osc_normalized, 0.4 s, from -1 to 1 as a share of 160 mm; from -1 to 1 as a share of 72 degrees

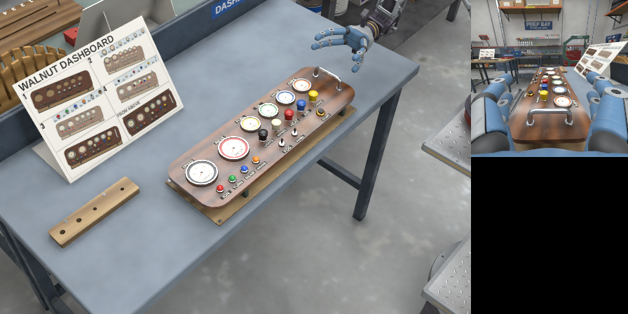R 708 181 167, 1 100 6, 100 -1 1, 118, tips 18 -67 147, 18 67 147, -18 74 147, -18 -74 146. Base. Camera -1 1343 1184, 46 -48 -74, -72 -69 0

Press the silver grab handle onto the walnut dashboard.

[-0.003, -0.086, 0.191, -0.003, 0.001, 0.000, -0.86, 0.000, 0.000, 0.000, 0.000, 0.000, 0.000, 0.000, 0.000, 0.000, 0.000, 0.000, 0.000, 0.000, 0.000, 0.000]
